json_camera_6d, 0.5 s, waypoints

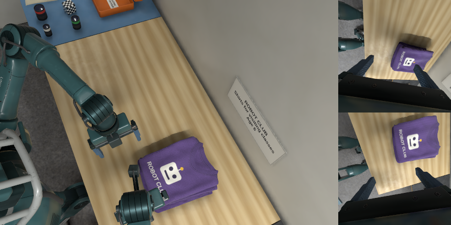R -69 259 856, 0 29 96, 91 -40 12, 110. L -149 98 931, 12 51 85, 90 -42 12, 110. Base. Camera 1134, 10 -46 -88
{"right": {"position": [-0.069, 0.259, 0.856], "rotation": [-0.414, -0.872, 0.263, 0.910, -0.395, 0.121], "gripper": 0.110}, "left": {"position": [-0.149, 0.098, 0.931], "rotation": [-0.416, -0.754, 0.508, 0.901, -0.416, 0.121], "gripper": 0.110}, "base": [0.000, 0.000, 0.000]}

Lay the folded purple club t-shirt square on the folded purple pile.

{"done": true}
